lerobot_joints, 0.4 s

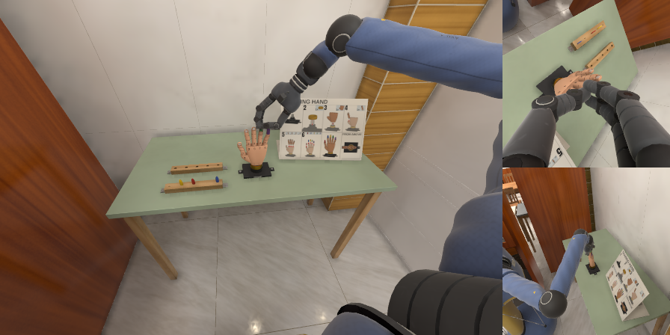R joints 120 66 -103 115 -60 23 111, 734 -277 247, 27 54 -80, 69 47 55, 0, tips 0 -3 173, 15 4 176, -15 8 178. Torso joints 497. Base. Head -18 39. Camera 135 -34 563, 73 -24 -64, -32 -95 0
{"j1.pos": 119.7, "j2.pos": 66.1, "j3.pos": -103.1, "j4.pos": 115.2, "j5.pos": -59.5, "j6.pos": 23.1, "j7.pos": 110.8, "grip.pos": 0, "thumb_x.pos": 0.0, "thumb_y.pos": -3.4, "thumb_z.pos": 173.3, "index_x.pos": 15.2, "index_y.pos": 3.5, "index_z.pos": 175.7, "middle_x.pos": -15.2, "middle_y.pos": 7.8, "middle_z.pos": 177.5, "t1.pos": 497.0, "forward.pos": 0.0, "left.pos": 0.0, "turn_left.pos": 0.0, "pan.pos": -18.5, "tilt.pos": 39.3}

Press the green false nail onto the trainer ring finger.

{"j1.pos": 119.8, "j2.pos": 66.0, "j3.pos": -103.0, "j4.pos": 115.1, "j5.pos": -59.6, "j6.pos": 23.5, "j7.pos": 110.5, "grip.pos": 0, "thumb_x.pos": 0.0, "thumb_y.pos": 19.3, "thumb_z.pos": 159.1, "index_x.pos": 15.2, "index_y.pos": -14.4, "index_z.pos": 166.4, "middle_x.pos": -15.2, "middle_y.pos": -16.1, "middle_z.pos": 165.3, "t1.pos": 497.1, "forward.pos": 0.0, "left.pos": 0.0, "turn_left.pos": 0.0, "pan.pos": -18.4, "tilt.pos": 39.2}
